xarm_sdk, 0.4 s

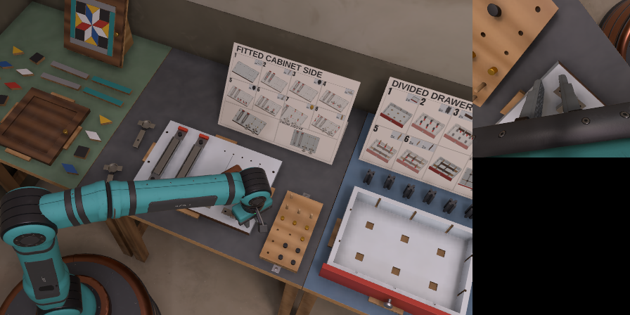R 350 -587 60, 1 0 -100, -70 72 0, 25. Camera -249 -678 1425, 51 11 -85, 21 -98 -1
arm.set_servo_cartesian([350.2, -587.1, 59.6, -179.8, 0.3, -135.8])
arm.set_gripper_position(191)

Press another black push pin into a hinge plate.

arm.set_servo_cartesian([316.1, -679.4, 57.0, -179.9, 0.3, -105.6])
